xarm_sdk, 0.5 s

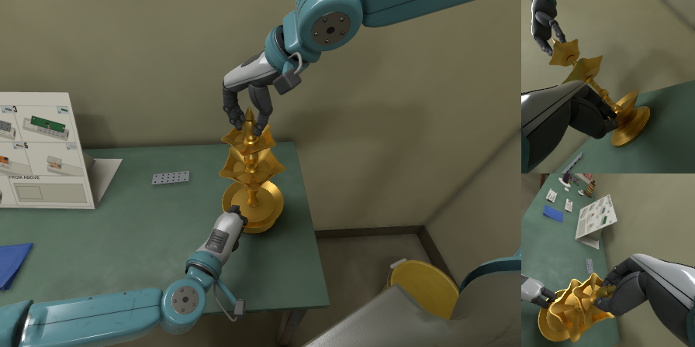R 469 -184 294, -1 0 -100, 87 49 -1, 21, tips 17 26 124, 21 62 125, 3 63 125. L 419 -133 62, 46 -49 -74, -51 54 -67, 0, tips 15 -36 123, 21 -49 125, 2 -51 124. Base. Head -28 49. Camera 140 -36 573, 58 -31 -75, -46 -89 0
right.set_servo_cartesian([469.5, -183.7, 294.2, -179.5, -0.1, 119.4])
right.set_gripper_position(187)
right.move_thumb(16.7, 26.5, 124.0)
right.move_index(21.2, 62.5, 124.9)
right.move_middle(3.2, 62.8, 125.2)
left.set_servo_cartesian([419.3, -133.2, 62.2, -137.6, 0.1, -136.6])
left.set_gripper_position(0)
left.move_thumb(14.7, -36.4, 123.1)
left.move_index(20.6, -49.0, 125.0)
left.move_middle(2.2, -51.0, 123.9)
base.move(0.0, 0.0, 0.0)
head.move(-27.7, 48.8)

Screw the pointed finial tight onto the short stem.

right.set_servo_cartesian([472.5, -186.0, 294.1, -180.0, 0.1, 65.4])
right.set_gripper_position(57)
right.move_thumb(16.7, 54.5, 114.0)
right.move_index(20.6, 45.2, 118.6)
right.move_middle(4.1, 52.2, 121.0)
left.set_servo_cartesian([419.2, -132.3, 60.4, -138.0, 0.0, -136.5])
left.move_thumb(17.3, -60.5, 112.3)
left.move_index(19.0, -29.1, 115.3)
left.move_middle(4.9, -40.0, 117.3)
base.move(-0.1, 0.0, 0.0)
